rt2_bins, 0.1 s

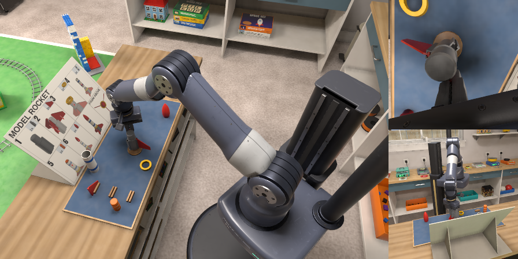R 181 -564 78, 0 1 -100, 90 -44 0, 2. Base. Camera 445 115 970, -41 -46 -79, -75 67 0

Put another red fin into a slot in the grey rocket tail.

0 128 128 126 128 128 128 254 128 128 128
